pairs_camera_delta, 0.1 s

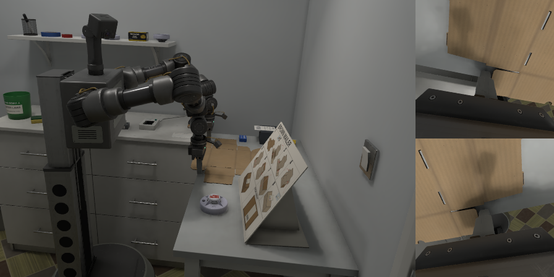R -36 139 1416, 1 94 35, -12 35 -93, 0. L 7 12 1769, 1 95 32, -11 32 -94, 0. Base. Camera 628, 4 -94 -34

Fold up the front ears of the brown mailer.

R: position x=+0 y=-4 z=+7 rotation rx=+6.3 ry=+0.5 rz=-0.7 grip=+1 | L: position x=+0 y=+0 z=-5 rotation rx=-6.3 ry=-0.5 rz=+0.7 grip=+1 | base forward=+0 left=+0 turn_left=+0.0
